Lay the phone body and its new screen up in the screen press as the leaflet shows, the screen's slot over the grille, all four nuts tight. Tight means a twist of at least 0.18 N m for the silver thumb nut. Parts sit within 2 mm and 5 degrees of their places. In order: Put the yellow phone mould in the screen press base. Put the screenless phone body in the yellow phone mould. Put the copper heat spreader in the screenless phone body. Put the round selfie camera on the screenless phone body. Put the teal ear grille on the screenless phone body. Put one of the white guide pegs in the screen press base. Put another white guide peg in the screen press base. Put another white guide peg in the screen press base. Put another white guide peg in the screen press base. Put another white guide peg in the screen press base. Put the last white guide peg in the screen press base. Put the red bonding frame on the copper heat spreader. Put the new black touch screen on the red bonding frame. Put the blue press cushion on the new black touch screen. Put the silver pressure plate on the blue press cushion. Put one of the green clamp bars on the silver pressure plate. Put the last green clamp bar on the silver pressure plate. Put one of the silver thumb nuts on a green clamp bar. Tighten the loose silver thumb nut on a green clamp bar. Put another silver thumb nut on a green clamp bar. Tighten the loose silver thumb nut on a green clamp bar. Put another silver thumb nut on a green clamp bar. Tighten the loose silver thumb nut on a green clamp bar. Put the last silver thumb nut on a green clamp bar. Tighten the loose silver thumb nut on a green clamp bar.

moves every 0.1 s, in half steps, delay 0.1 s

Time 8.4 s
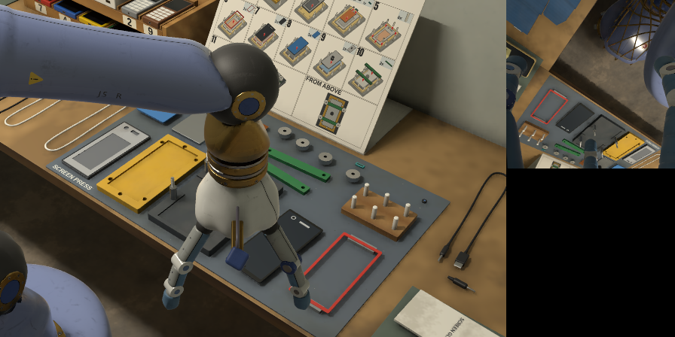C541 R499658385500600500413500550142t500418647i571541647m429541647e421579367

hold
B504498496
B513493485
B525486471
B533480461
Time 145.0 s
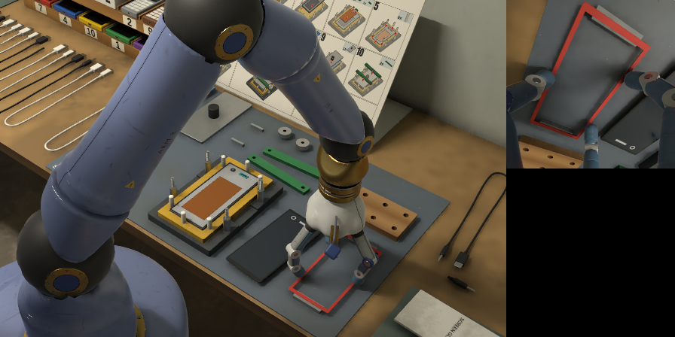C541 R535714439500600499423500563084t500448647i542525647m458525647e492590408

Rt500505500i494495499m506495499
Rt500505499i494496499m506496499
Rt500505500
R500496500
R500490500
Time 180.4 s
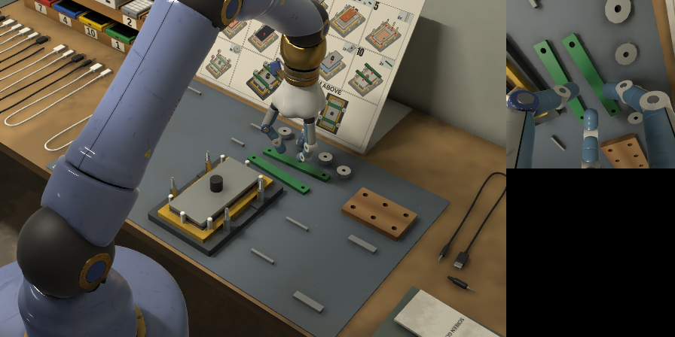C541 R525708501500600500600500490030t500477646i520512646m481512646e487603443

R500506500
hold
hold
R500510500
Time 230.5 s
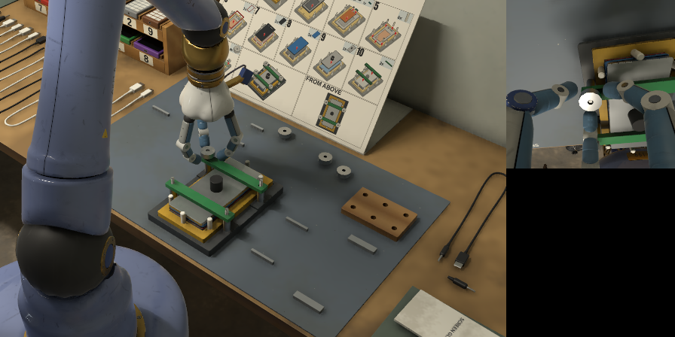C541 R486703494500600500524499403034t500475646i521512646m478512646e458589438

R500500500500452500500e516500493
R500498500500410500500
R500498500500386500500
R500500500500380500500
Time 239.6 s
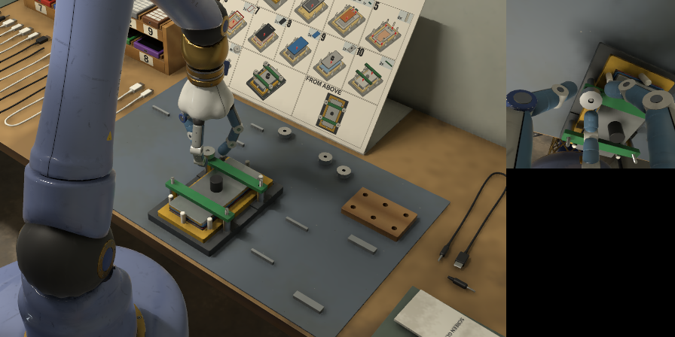C541 R486702494500600500569499428036t500474647i523513647m478513646e461588436

R500478500
R500488500
hold
hold
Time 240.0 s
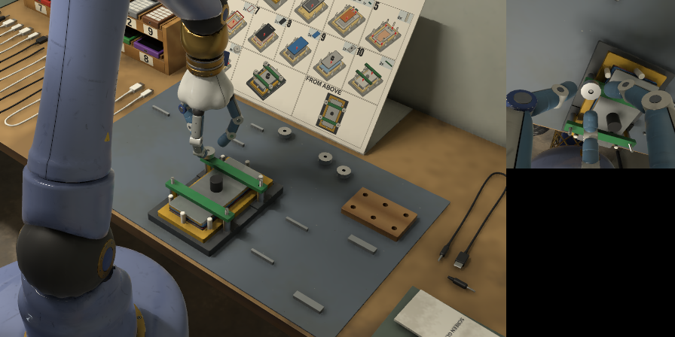C541 R486698494500600500569499428036t500474647i522513647m478513646e460587434

hold
R500502500500484500500
R500504500500468500500
R501508501500458500500
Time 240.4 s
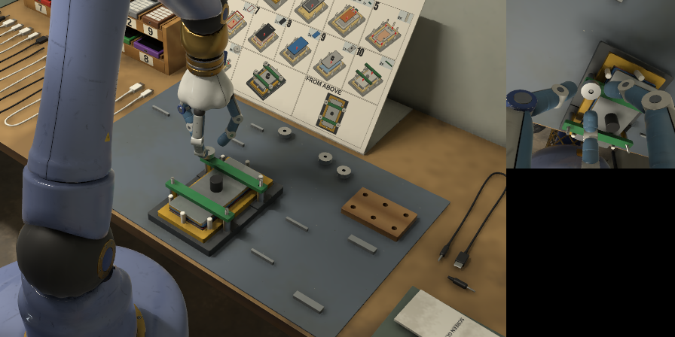C541 R486698494500600499574499433036t500474647i522513647m478513646e460587434

R503508500500452500500
R500510500500450500500e517502498
R501512499500454500500
R500516500501470501500
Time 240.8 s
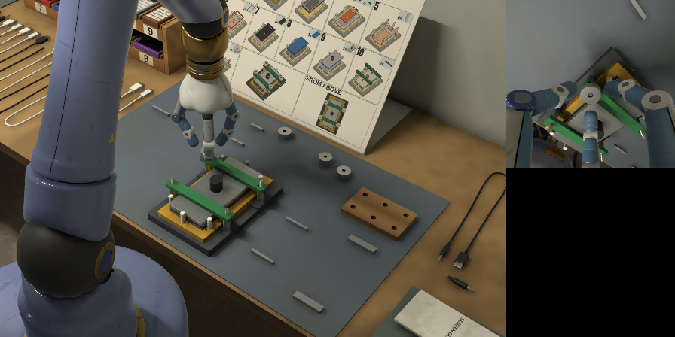C541 R486700494501600499591499458036t500474647i522513647m478513646e463587434

R500516500501484501500
R500510500
hold
hold
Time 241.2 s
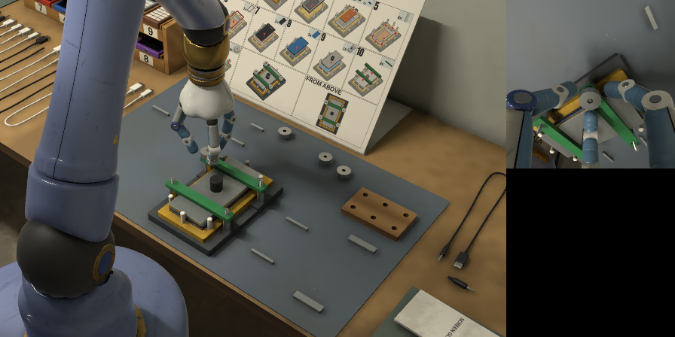C541 R486703494500600500596500472036t500474647i522513647m478513646e465588435

hold
Rt500506500i495497500m505497500
Rt500511500i490494500m509495500
Rt500512500i489493500m510494500
Rt500503499i496497498m504498499
Rt500508495i490494493m511493493
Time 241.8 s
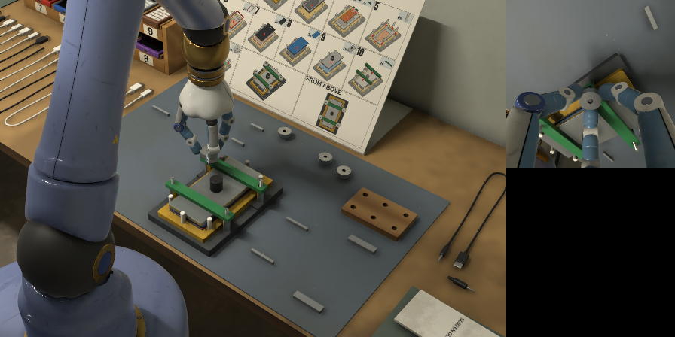C541 R486703494500600500596500472023t500481647i516510647m482510647e465588435

Rt500515491i482489487m520488487
Rt500519489i478487485m523486484
Rt500518490i479488486m522486485
R500498500500504500500t500513493i485491491m516489490
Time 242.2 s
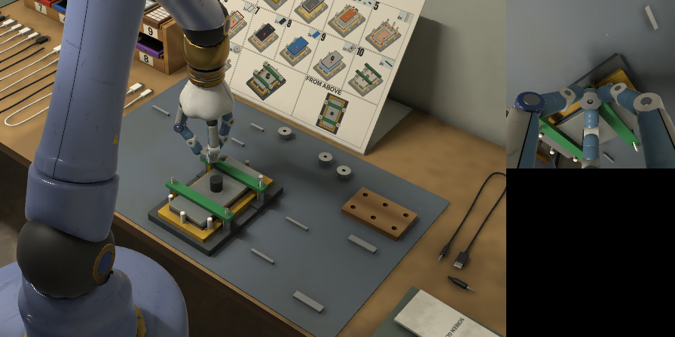C541 R486703494500600500596500472019t500483646i514509646m485510646e465588435

R500498500500510500500m515488490
R500498500500514500500
R500498500500516500500t500515493i483490490m516487490
R500498500500518500500t500517491i480489488m519485487
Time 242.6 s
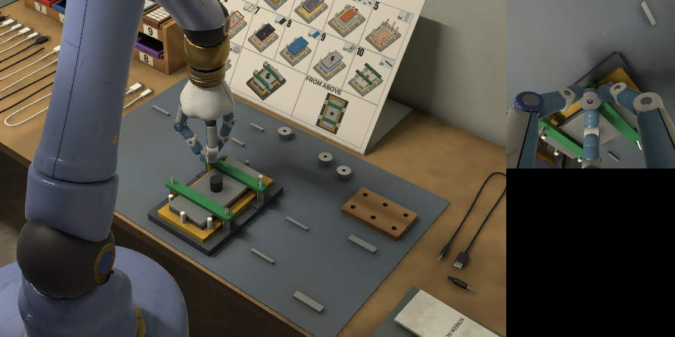C541 R486703494500600500594500465019t500482646i515508646m485510646e464588435

R500498500500516500500t500519490i478489486m521484485
R501498501501514499500t500520489i476489484m521483484
R501498501501512499500m521482484
R501498501500510500500
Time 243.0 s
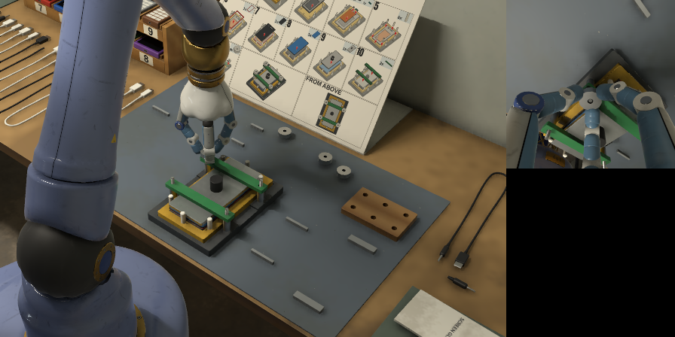C541 R486703494500600500590500457019t500482646i515507646m486511645e464588435

hold
Rm520481485
hold
Ri474491485m519481485
R500498503500506500500
R500498503500512500500
